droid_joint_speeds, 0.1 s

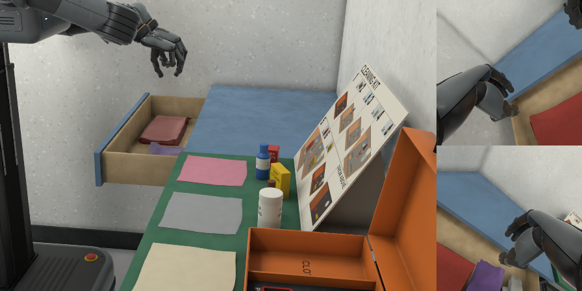R joints 71 9 -92 106 23 -100 113, 422 181 939, 17 0 -99, 99 1 17, 36, tips 17 20 123, 26 73 124, 6 73 124, -13 40 67. L joints -38 36 14 139 33 -52 11, 403 399 924, 20 0 -98, -98 0 -20, 27, tips 17 -25 124, 26 -69 124, 6 -68 125, -13 -40 67. Torso joints 693. Base. Camera 712 -1487 1336, -7 93 -36, 100 8 3

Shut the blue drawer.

[0.00, 0.00, 0.00, -0.02, 0.00, 0.02, -0.01, 0.62, 0.000, 0.000, 0.000, 0.000, 0.000, 0.000, 0.000, 0.000, 0.000, 0.000, 0.000, 0.000, -0.85, -0.41, -0.08, 0.10, 0.03, 0.96, -0.59, 0.79, 0.000, -0.011, 0.000, 0.000, 0.000, 0.000, 0.000, 0.012, 0.000, 0.000, 0.000, 0.000, 0.000, 0.000, 0.000, 0.00]
